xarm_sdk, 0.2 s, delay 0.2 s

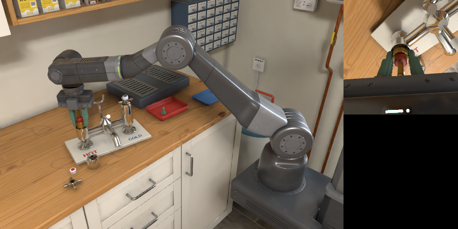R 639 398 118, 0 0 -100, -71 -70 0, 29. Camera -264 785 708, 63 -58 -52, -68 -73 -2
arm.set_servo_cartesian([639.1, 398.4, 117.7, -179.9, 0.0, -45.2])
arm.set_gripper_position(225)

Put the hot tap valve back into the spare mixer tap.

arm.set_servo_cartesian([639.0, 397.3, 116.5, -179.9, -0.1, -93.5])
arm.set_gripper_position(0)
